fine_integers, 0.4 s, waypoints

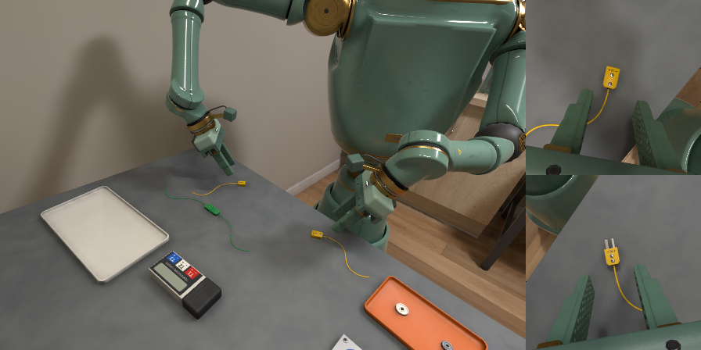R 238 -449 62, -4 50 -87, 100 9 1, 38. L 407 -178 60, -9 -49 -87, -99 17 0, 38. Camera 861 -330 459, -83 -4 -56, -8 99 6
23813,-44931,6216,-18360,-20080,-4971,3830,40707,-17811,5950,17427,-20633,4650,3815

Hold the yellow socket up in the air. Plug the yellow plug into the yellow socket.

23474,-41968,1679,-18632,-19849,-5046,3830,40536,-20926,1719,17334,-20697,4616,3815
